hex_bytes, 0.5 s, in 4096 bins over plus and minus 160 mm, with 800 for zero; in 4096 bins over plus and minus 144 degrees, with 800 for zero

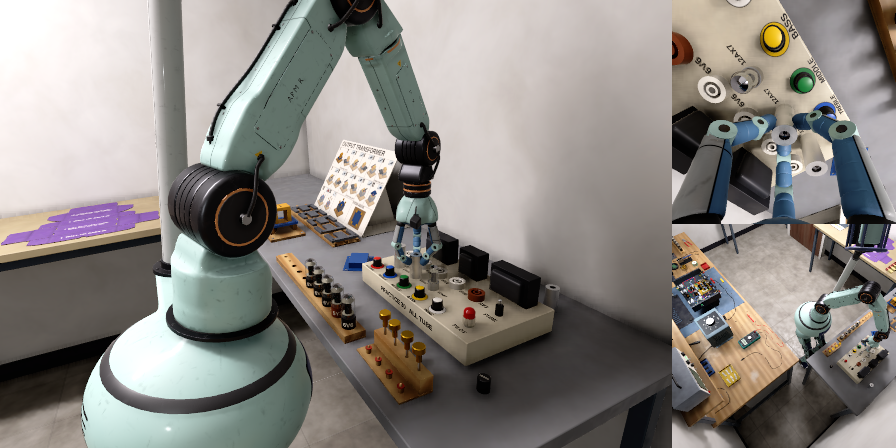R 165 392 846, 0 100 -4, -74 2 67, 20, tips 0 -18 145, 17 9 145, -14 8 144. Base. Camera 493, -2 33 94, 100 5 0

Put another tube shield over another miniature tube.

8047FE7DF800800800D8F80065C8F99E891798D61C914996800800800
